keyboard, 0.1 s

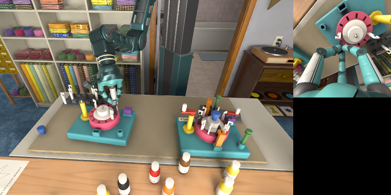R -135 394 511, 0 100 0, -36 0 93, 1, tips 0 -9 152, 8 4 152, -8 4 152. Base. Camera 559, 0 59 80, 100 0 0

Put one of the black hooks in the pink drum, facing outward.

> i1 x1
